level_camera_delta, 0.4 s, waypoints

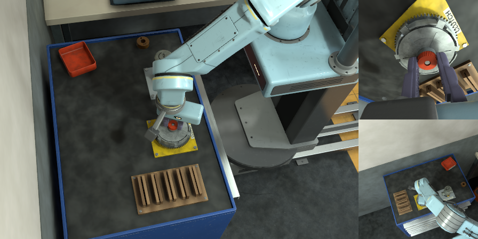R 36 872 521, 0 100 1, 97 0 -24, 24. Camera 935, 6 85 52, 100 -7 0

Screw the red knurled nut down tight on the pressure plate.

R501499501500517500476
